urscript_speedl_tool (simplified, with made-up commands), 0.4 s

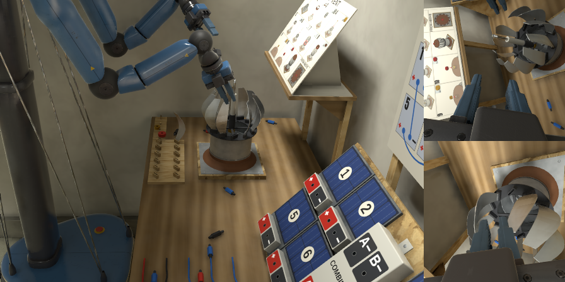R 83 581 1337, 46 88 13, -89 46 3, 15. L 14 445 1586, 55 59 -59, -50 80 33, 38. Base. Camera 893, 2 49 87, 100 -4 0

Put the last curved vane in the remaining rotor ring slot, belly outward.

right: speedl(in_tool([-0.007, 0.218, -0.037, -0.12, -0.40, -0.79]), a=5)
right: rq_move(214)
left: speedl(in_tool([0.000, 0.000, 0.000, 0.00, 0.00, 0.00]), a=5)
left: rq_move(153)
set_base([0.000, 0.000, 0.000])
